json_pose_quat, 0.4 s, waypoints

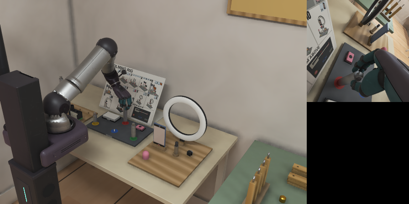R 571 55 867, 0 1 -100, -7 -100 -1, 17, tips 14 30 124, 24 61 125, 6 63 125, -10 40 60, -21 40 54. Base. Camera -679 -1016 1781, 72 50 -47, 58 -81 2
{"arm": {"position": [0.571, 0.055, 0.867], "rotation": [0.003, -0.999, 0.033, -0.001], "gripper": 0.017, "thumb": [0.014, 0.030, 0.124], "index": [0.024, 0.061, 0.125], "middle": [0.006, 0.063, 0.125], "ring": [-0.010, 0.040, 0.060], "little": [-0.021, 0.040, 0.054]}, "base": [0.000, 0.000, 0.000]}

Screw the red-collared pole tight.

{"arm": {"position": [0.570, 0.054, 0.867], "rotation": [0.001, -0.871, 0.492, -0.002], "gripper": 0.002, "thumb": [0.017, 0.049, 0.118], "index": [0.022, 0.052, 0.122], "middle": [0.006, 0.056, 0.122], "ring": [-0.010, 0.042, 0.056], "little": [-0.021, 0.041, 0.051]}}
